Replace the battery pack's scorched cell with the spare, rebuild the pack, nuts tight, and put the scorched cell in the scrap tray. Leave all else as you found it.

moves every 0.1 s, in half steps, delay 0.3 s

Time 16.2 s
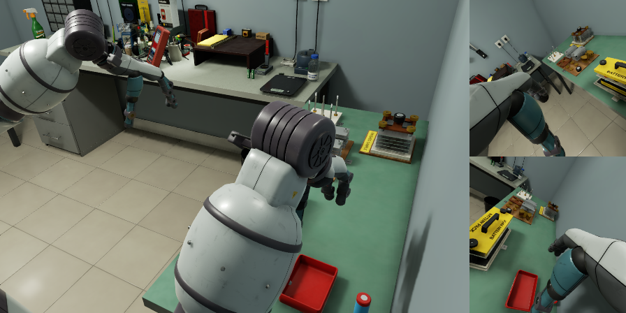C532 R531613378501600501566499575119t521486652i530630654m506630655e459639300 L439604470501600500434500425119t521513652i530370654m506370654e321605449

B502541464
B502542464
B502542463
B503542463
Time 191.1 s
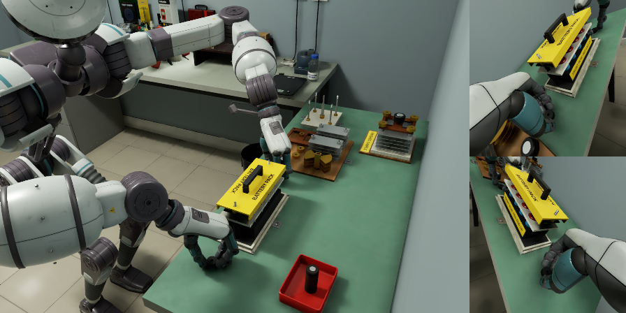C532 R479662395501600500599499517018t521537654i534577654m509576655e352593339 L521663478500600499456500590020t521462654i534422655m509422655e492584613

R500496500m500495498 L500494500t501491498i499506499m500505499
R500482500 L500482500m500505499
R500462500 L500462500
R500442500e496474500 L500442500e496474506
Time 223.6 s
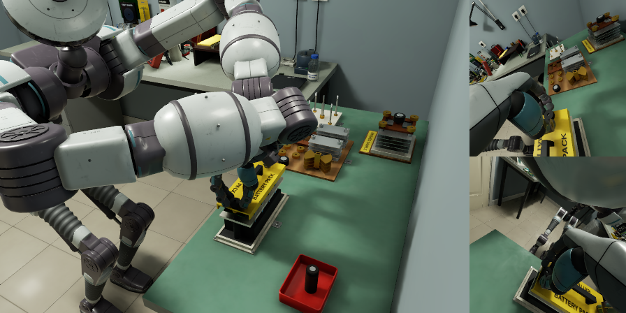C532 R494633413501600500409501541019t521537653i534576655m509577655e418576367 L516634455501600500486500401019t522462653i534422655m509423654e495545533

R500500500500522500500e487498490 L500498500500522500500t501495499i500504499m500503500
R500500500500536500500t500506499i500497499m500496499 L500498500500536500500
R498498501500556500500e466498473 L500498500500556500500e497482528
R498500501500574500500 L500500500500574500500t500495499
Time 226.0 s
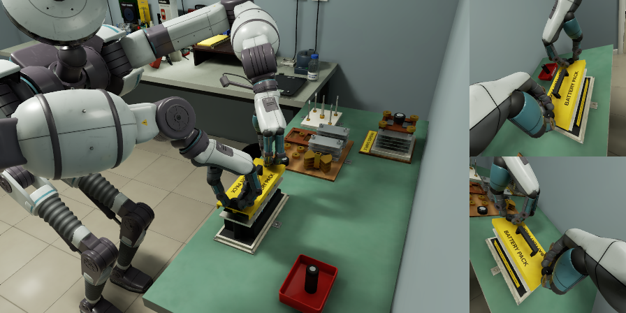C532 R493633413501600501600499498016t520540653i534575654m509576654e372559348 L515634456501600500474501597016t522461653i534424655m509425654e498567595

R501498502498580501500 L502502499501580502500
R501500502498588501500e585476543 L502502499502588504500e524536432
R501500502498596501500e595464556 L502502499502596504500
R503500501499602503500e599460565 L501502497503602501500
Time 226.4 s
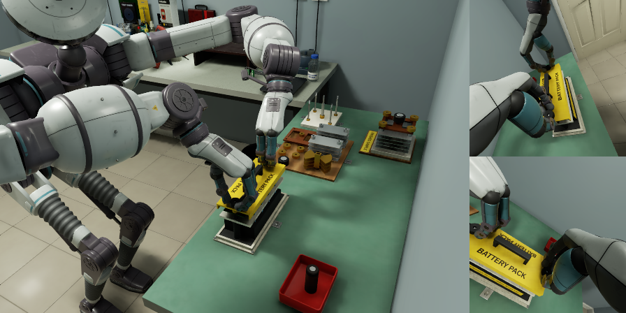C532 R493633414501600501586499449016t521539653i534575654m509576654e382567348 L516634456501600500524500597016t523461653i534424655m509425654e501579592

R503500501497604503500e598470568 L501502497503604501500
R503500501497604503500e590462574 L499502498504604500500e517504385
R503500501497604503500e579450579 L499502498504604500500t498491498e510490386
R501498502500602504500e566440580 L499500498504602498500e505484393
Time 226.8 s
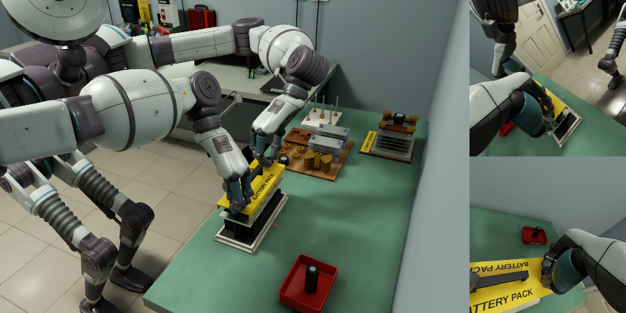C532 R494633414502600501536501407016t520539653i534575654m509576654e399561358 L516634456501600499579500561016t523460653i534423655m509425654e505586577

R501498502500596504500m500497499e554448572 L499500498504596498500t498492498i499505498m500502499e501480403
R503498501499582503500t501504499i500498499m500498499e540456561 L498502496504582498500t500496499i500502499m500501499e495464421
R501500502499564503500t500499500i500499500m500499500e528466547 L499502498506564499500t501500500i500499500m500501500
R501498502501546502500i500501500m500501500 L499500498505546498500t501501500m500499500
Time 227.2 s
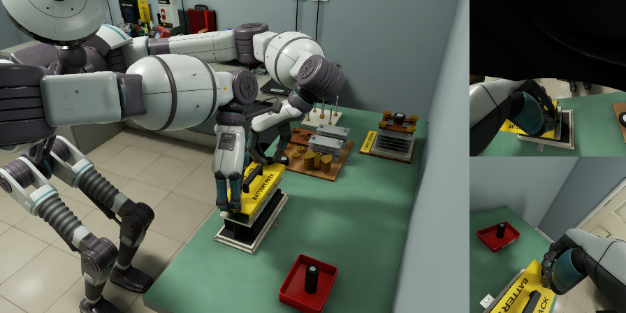C532 R494633414502600500466501406016t520539653i534575654m509576654e414552372 L516635456500600498600499494016t522460653i534424655m509425654e508585556

R501500502501528502500t500499500e512492517 L500500500504528498500t500501500m500499500e497490475
R501500502t500499500i500501500 Lt499501500i500499500m500498500
R501496502501496502500t500498500i500502500m500501500 L501496502502496499500t499502500i500498500m500498500
R498496501501480502500t501495500i500506500m500506500 L501496502502480499500t500505500i500494500m500493500
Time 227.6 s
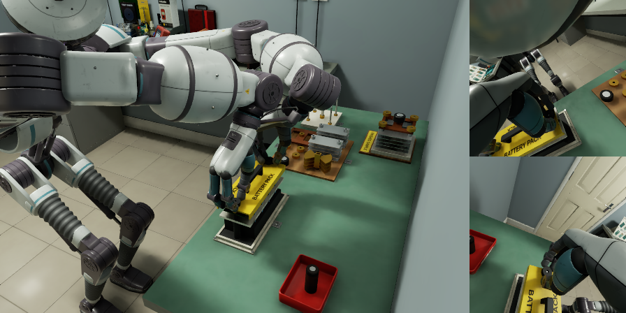C532 R494633414502600499431501428018t520538653i534576654m509577654e420546381 L516635455500600499589499454018t523462653i534422655m509424654e507581544

R498496501500464500500t501495500i499508500m500507500 L501496502500464500500t499506500i500494500m500492500
R498496501500444500500i499506500e476484486 L501496502500444500500t499504500m500495500e504500544
R499496503500426500500i500502500m500502500 L499496503500426500500
R498496501500410500500 L499496503500410500500e500500583
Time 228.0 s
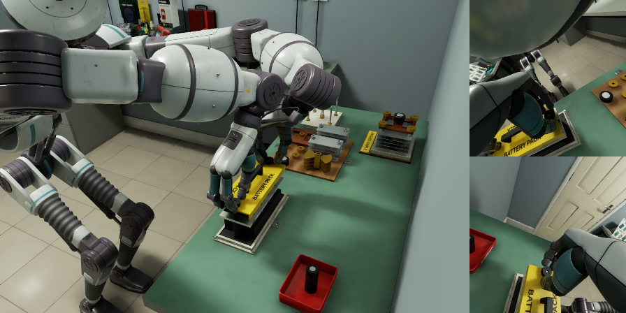C532 R494633414501600500435500424025t520535653i534580654m509581654e420545382 L516634456501600501591500460026t522465653i534418655m509419654e507580544

R497494499500402500500 L499496503498402501500e496494598
R497496499500398500500e431526428 L499496503497396499500i500501500
R498496501501396497500e422562408 L498494501496396500500
R497502497502396499500e412594397 L498498501496396502500
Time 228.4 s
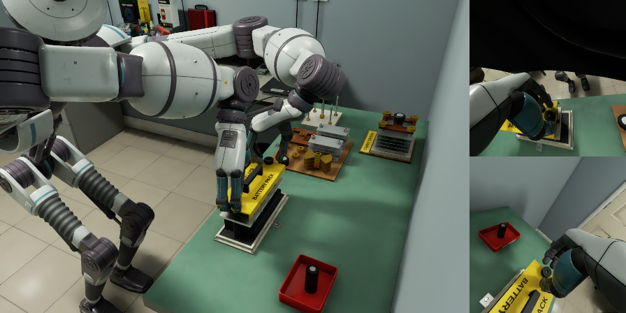C532 R494632414500600500484500401031t521533653i534584654m509585654e414542377 L516634456501600502599499512032t522468653i534415655m509416654e507580555

R498498495501398497500 L500496500496396502500
R498500495501404497500 L498498501496400500500e471468592
R497498499501412497500 L496498502496410500500
R497498499502418499500 L496496502496418500500e472448554
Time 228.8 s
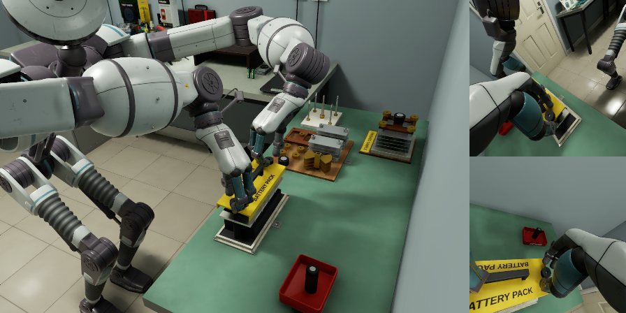C532 R494631414500600499554500416031t521533653i534584654m509585654e399551362 L516633456501600502566498575031t521468653i534416655m509417654e505577576

R499500498504424498500 L498498501497426499500
R500502496504430500500 L499498498497430499500
R500502496504432500500e453530477 L499502498497432499500
R501500497502434499500 L498500501499434498500e487464506
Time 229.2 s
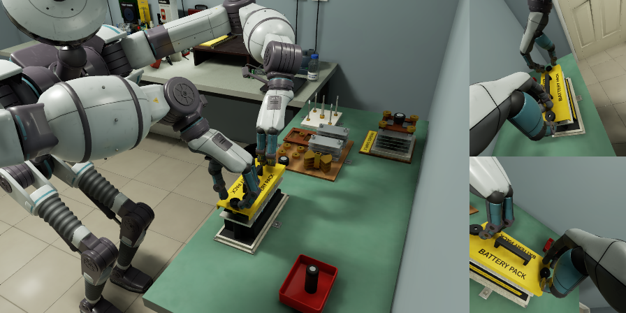C532 R493631414500600498593499462031t521533653i534584654m509585654e382560350 L516632456500600500510500600031t521468653i534416655m509416654e500569591

R501500497502436499500 L498500501499436498500e501504502
R502502499503436501500 L500500500499436498500e513536494
R503504497503434501500 L500504500500432500500e520554487
R503502497503430501500 L500502500502430499500e525560473
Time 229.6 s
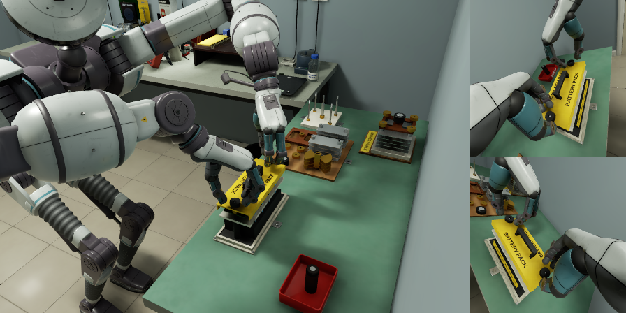C532 R493631413501600498600499509031t521533653i534584654m509585654e373565346 L515632456499600500464500593031t521468653i534416655m509416654e496559593

R501504497503430501500 L500502500501428497500e527556457
R502500499503426501500 L499500498501426497500
R500502500503424501500 L499502498501422497500
R502502499503418501500 L500500496502418499500e516476414
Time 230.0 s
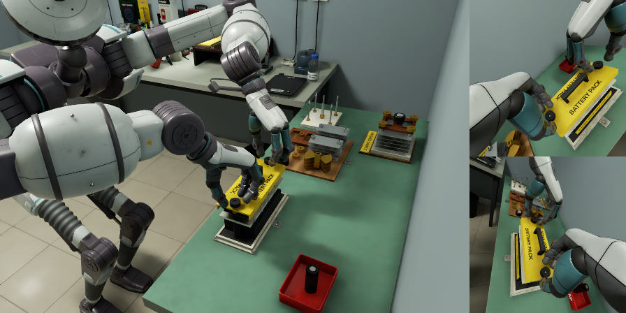C532 R493631413501600498584500554031t521533653i534584654m509585654e372571344 L515633456499600499426500567031t521468653i534416655m509416654e499569591

R502504499502410504500 L500502496502408499500e512458400
R503504501502400504500 L499502498502400499500
R503504501499396503500e599522541 L499504498504396498500e504460382
R503506501499396503500e603512548 L499504498504396500500e489430378
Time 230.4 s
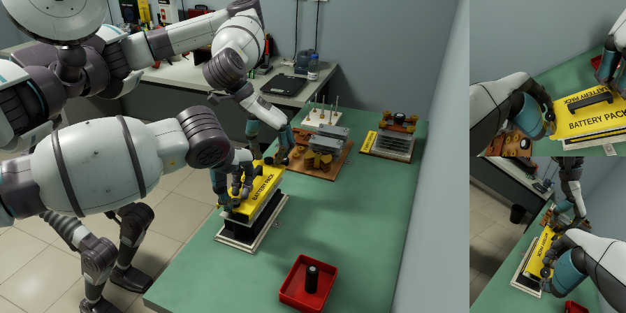C532 R493631413502600499544500590031t521533653i534584654m509585654e379579345 L515633456499600498402499517031t521468653i534416655m509416654e503570579

R503504503499396503500e601500555 L501500497504396500500e475408380
R501502502499398503500e596488558 L499498498504398500500e471420392
R502502504497402503500 L499502498504404500500e472440407
R502502504497412503500t501502500i500498500m500498500 L500502500504412500500t500497500i500504500m500502501e474454422
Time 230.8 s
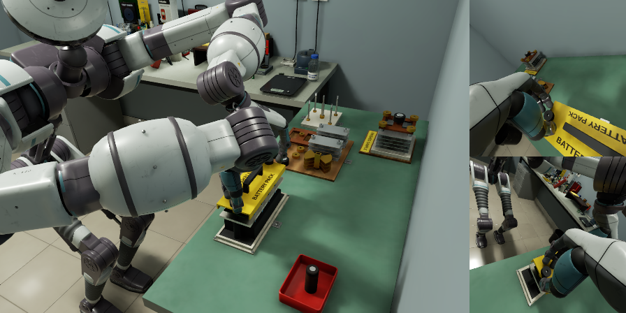C532 R494632413502600500474501597031t521533653i534584654m509584654e397584352 L515634455500600498415499448031t521468653i534416655m509416654e503561557

R502504504497428503500t501504500i500495500m500495500e552480542 L502500499503428501500t500495500i500507500m500505501e474458442
R501502502496446502500i500492500m500491500e534462533 L500498500503446501500t500495500m500505500e482474460
R498498501496466502500t500503500i500496500m500496500e521462523 L500498500502466499500t500495500i500506500m500506500
R498498501498482501500t500502500i500495500m500495500e510472513 L498498501500480500500t500496500i500502500m500505500
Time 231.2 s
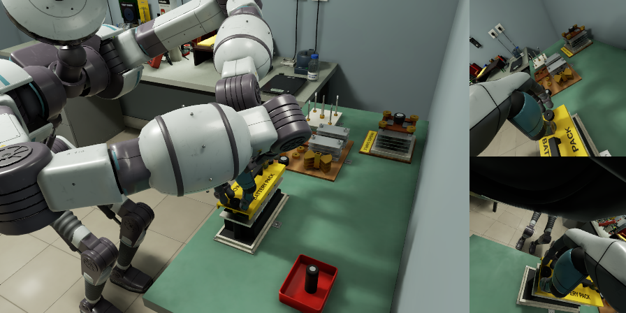C532 R494633413502600501420501561029t521533653i534583654m509583654e413583362 L516635455501600499464499407028t522467653i534418655m509417655e498548539

R500500500498492501500t500502501m500501500 L500500500t500498500i499503499m500501500
Rt500501500i500499500m500499500 Lt500497499i499504499m500501499
Rt500504499i499499499m500498499 Lt501493498i499506498m500502498
Rm500497499 Lt501490497i499507498m500504498
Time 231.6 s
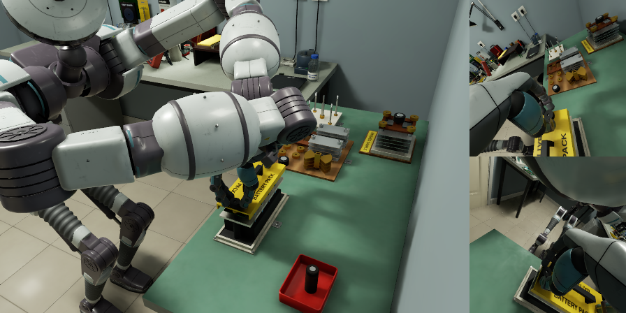C532 R494633413501600500409501542020t521537653i534576655m509577654e418576367 L516634455501600499486499401019t521462654i534423656m509423655e496545533

R500500500500502500500t500503499m500498499 Lm500504498
R500498500500508500500t500503499m500498499 L500500500502506499500t501490497i499508498m500505498
R500498500500516500500t500504499i500498500 L500498500502516499500
R499498498500530500500m500497499 L500498500500532500500e497486512
R500500500500548500500t501505499i500496499m500496499 L500500500500548500500t501491498
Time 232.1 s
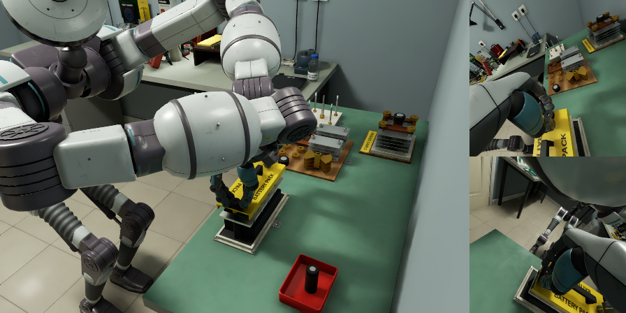C532 R494633413501600500409501541019t522538653i533576654m509577654e418576367 L516634455501600499486499401017t521461653i534424655m509423654e496546533

R499500498500568500500t501506499m500495499e457500467 L498498501500568500500t501494499i498506498m500503499
R499502498502584499500t501506499i499496499 L498500501500582500500t501493498
R499500498502594499500t501507498e422496449 L498500501500594500500t501492498e498480569
R497500499502600499500t502508498i499496499m499495498 L498500501500600500500t501490498i499507498m500503499e511510587
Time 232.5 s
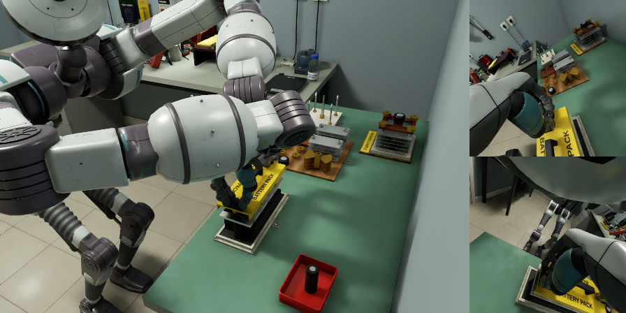C532 R494633413501600499419501559017t521538653i534576654m509577654e415576365 L516634455501600500466500406016t521461653i535424655m509424654e495544535

R497500499502604499500 L498500501498604501500e527554615
R499500498501606497500 L501500502498604501500i499508498m500504499e526566626
R499500498501604497500 L501500502498604501500e516566624
R497500499503602497500m500497499 L499500503497600499500e509570623
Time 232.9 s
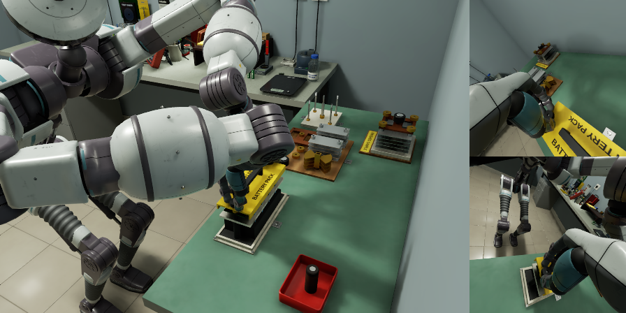C532 R494633413500600498469501595016t521539652i534575654m509576654e402575356 L515634455500600501417501445017t522461653i534424655m509424654e496542548

R498500501503592497500 L501500502496592502500
R498500501501584497500 L502500504496584502500
R498500501501576497500e452444500 L501500502498576501500e489530577
R498500501501568497500 L501500502498566501500
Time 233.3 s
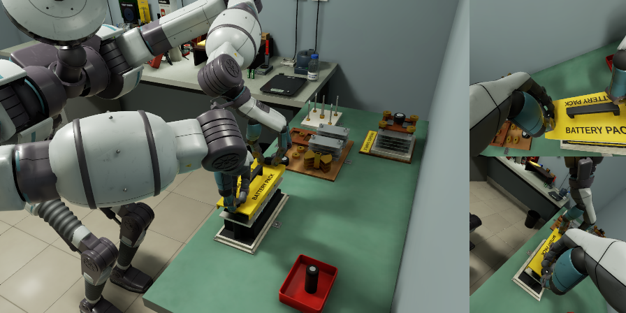C532 R494633413499600499541501591015t521539652i534575654m508575654e383570348 L515634455500600501401500514016t522461653i534424655m509424655e500555572

R498500501499562498500 L503500501496560502500
R500500500499558498500e486454513 L503500501497558503500e493522543
R501500502499558498500e493484503 L503500501499560503500
R500500500499560498500e502518495 L502500499499560503500
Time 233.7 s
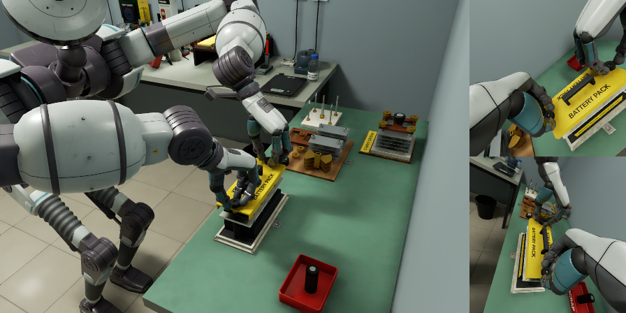C532 R493633413500600500582500557015t521539652i534575654m509575654e373559348 L515634456501600501423500563016t523461653i535424655m509425655e499562587

R500500500497562499500e510538489 L502500499499560503500t498492498m500502499
R501500502497564499500e522548490 L503502501499562503500t498492497i498506498
R501500502497566499500e534556493 L503502501499566503500
R501500502499568498500e547548503 L502502499499568503500
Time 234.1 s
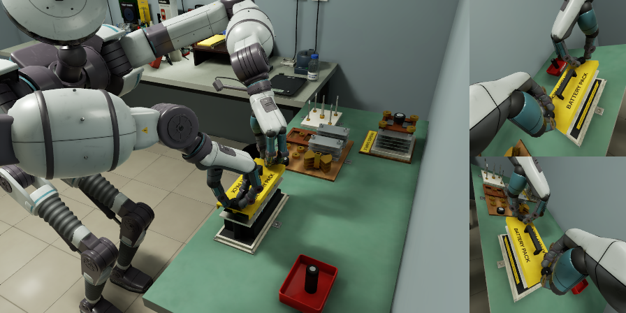C532 R493633413500600501598500519015t521539652i534575654m509575654e371556349 L515634456501600500455500589016t523461653i534425655m509425654e498566594

R503500501498572501500 L502500499501572502500t499491498i499507498
R501500502498578501500 L503500501501576502500t499490498
R501500502498582501500 L503502501501582502500e524544446
R501500502498590501500 L502502499501590502500t499490497m500503499
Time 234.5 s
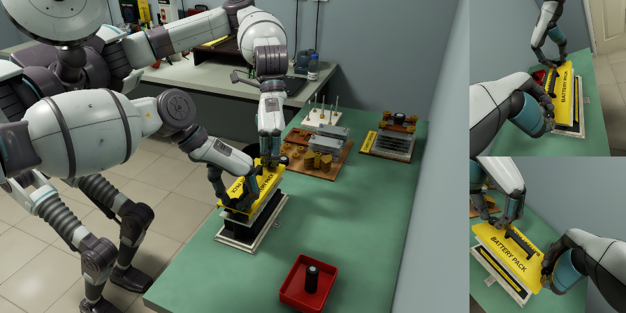C532 R493633413501600501596499473015t521539652i534575654m509575654e377566347 L515634456501600500499500600016t522461653i534424655m509425654e499573594

R503500501497598503500e599468561 L501500497503600501500e525532410
R503500501497602503500e601464569 L501502497503604503500e524520393
R503498501497604503500e595470569 L501502497503604503500
R503500501497604503500e586462573 L500500496503604501500e514496384
